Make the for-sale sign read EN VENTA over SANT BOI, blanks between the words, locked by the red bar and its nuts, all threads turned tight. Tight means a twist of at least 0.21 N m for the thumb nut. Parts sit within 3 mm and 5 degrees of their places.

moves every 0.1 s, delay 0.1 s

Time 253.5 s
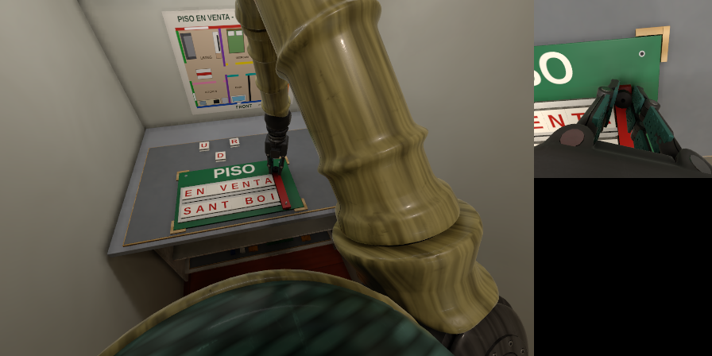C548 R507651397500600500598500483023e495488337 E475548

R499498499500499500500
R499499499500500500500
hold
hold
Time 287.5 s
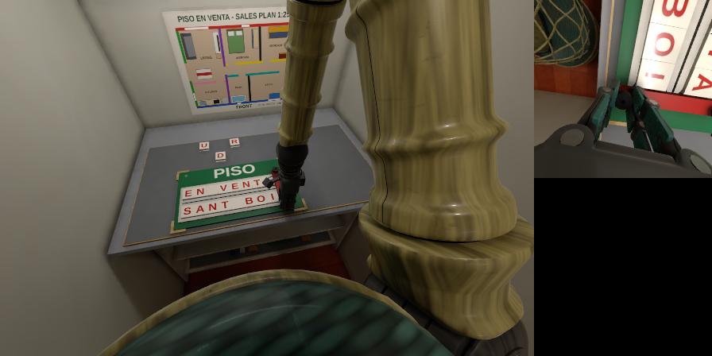C548 R516651356500600500514500599023e518474333 E475548

R498498499500560500500
R498498499500560500500
R498498499501559500500
R498498499501559500500
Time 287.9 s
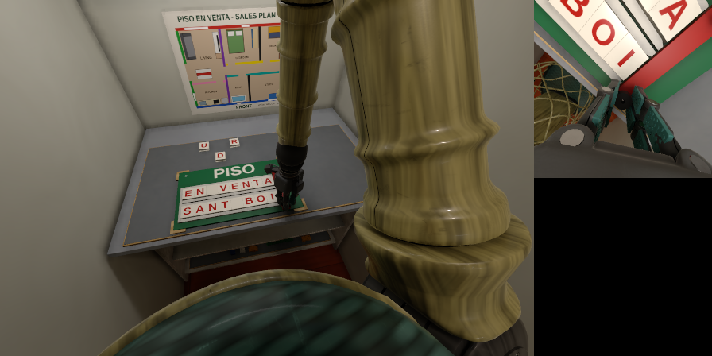C548 R516651356500600500586500551023e512475331 E475548

R498498499500559501500e479501491
R498498499500542501500
R498498499500518500500
hold
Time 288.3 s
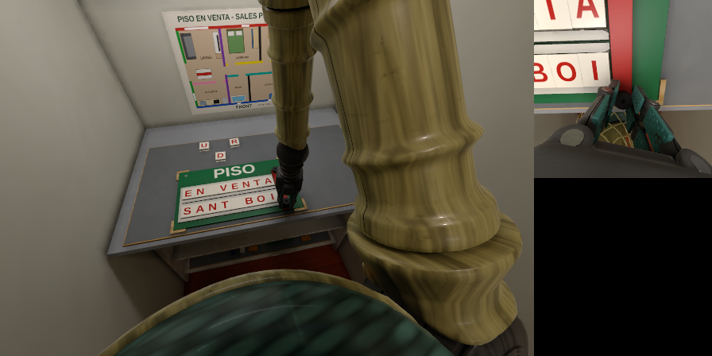C548 R516651356500600500599500483023e505476329 E475548

hold
R499500500500500500500
hold
hold
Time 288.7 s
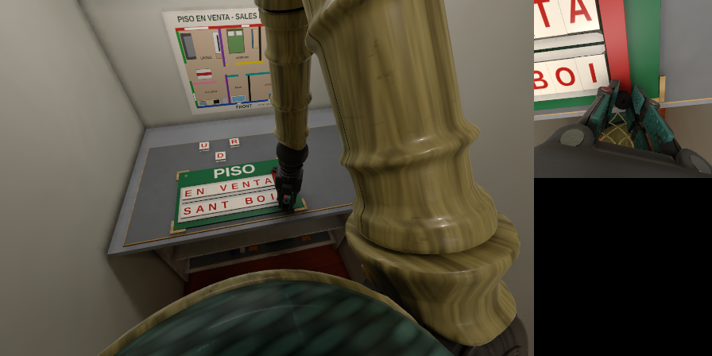C548 R516651356500600500598500481023e505476329 E475548

hold
R500500500500500500500
hold
hold
hold
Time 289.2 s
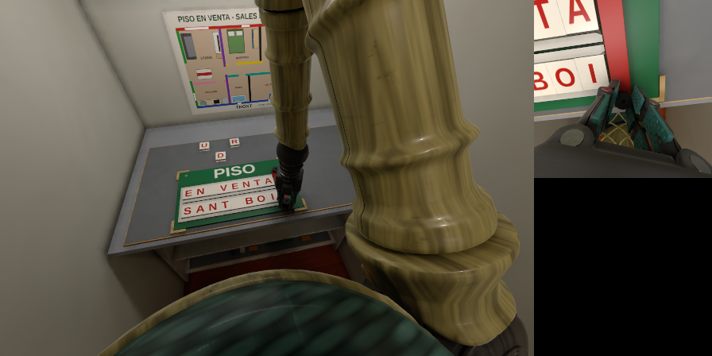C548 R516651356500600500598500480023e505476329 E475548

R500500500500499500510
hold
R500500500500500500500
hold
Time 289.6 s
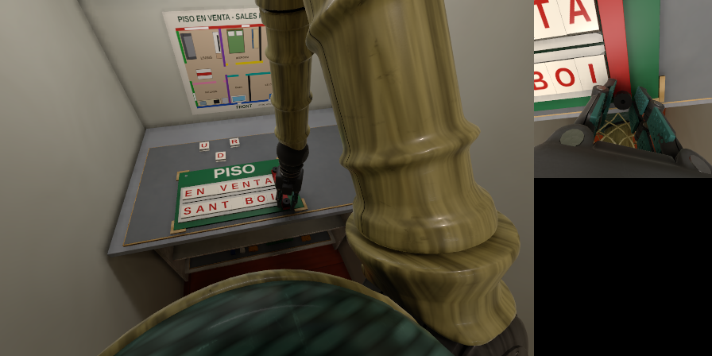C548 R516651356500600500598500481033e505476329 E475548

R499499499500498500500
R499499499500478500500
R498499499500454500500
R499499499499442500500
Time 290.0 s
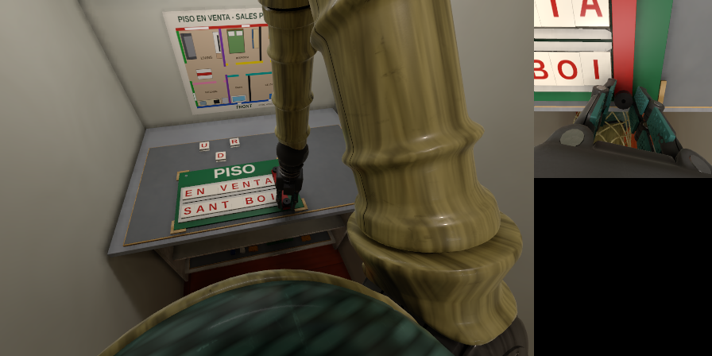C548 R516651356500600500599500514033e509475330 E475548

R500499500500440500500
R500500500500440500500
R500500499500441500500
R500500500500441499500
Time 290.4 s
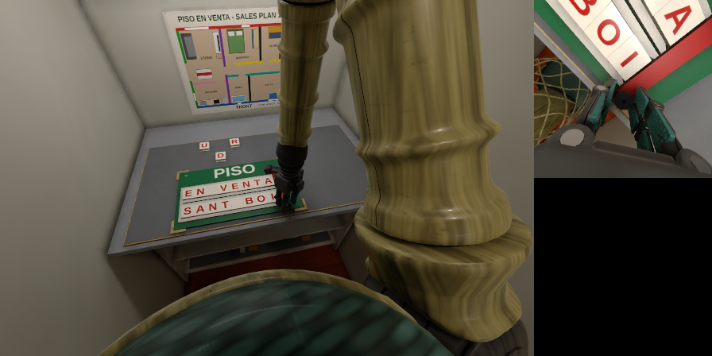C548 R515651356500600500551500586033e517474333 E475548

R500499500500441499500
R500499500499441500500
R500500499499441500500
R501500500500440500500e515500505
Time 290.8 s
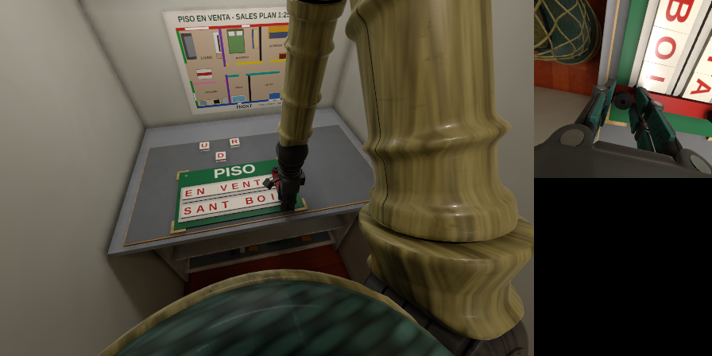C548 R515651356500600500465500594033e521474334 E475548

R500500500500440500500
R500500500500441499500
R501500500500441499500
R500500500499441500500
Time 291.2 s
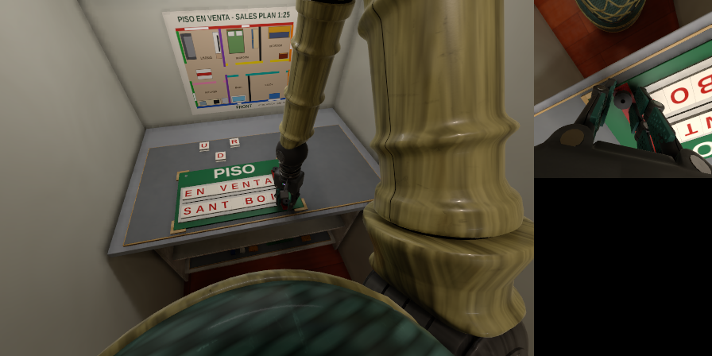C548 R516651356500600500405500531033e526474336 E475548

R500500500499441500500e521501506
R500500500500440500500
R500500500500440499500e524503507
R500499499500441499500
